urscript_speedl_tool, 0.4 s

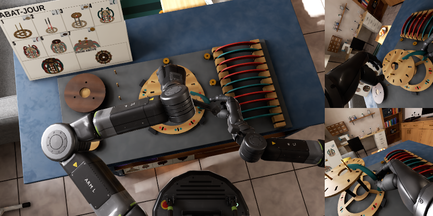R 156 1034 300, -73 58 35, 39 -7 92, 0, tips 15 38 124, 25 53 126, 6 54 125, -10 43 56, -22 42 51. L 14 884 311, -26 97 5, -18 0 -98, 20, tips 15 -30 124, 23 -64 125, 6 -64 125, -10 -40 66, -21 -39 59. Base. Camera 1165, -1 96 27, 100 1 0

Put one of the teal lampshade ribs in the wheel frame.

speedl(in_tool([-0.012, 0.002, 0.012, 0.05, -0.09, 0.06]), a=5) # right
rq_move(255) # right
set_thumb([0.000, 0.000, 0.000]) # right
set_index([0.000, 0.000, 0.000]) # right
set_middle([0.000, 0.000, 0.000]) # right
set_ring([0.000, 0.000, 0.000]) # right
set_little([0.000, 0.000, 0.000]) # right
speedl(in_tool([0.000, 0.000, 0.000, 0.00, 0.00, 0.00]), a=5) # left
rq_move(203) # left
set_thumb([0.000, 0.000, 0.000]) # left
set_index([0.000, 0.000, 0.000]) # left
set_middle([0.000, 0.000, 0.000]) # left
set_ring([0.000, 0.000, 0.000]) # left
set_little([0.000, 0.000, 0.000]) # left
set_base([0.000, 0.000, 0.000])
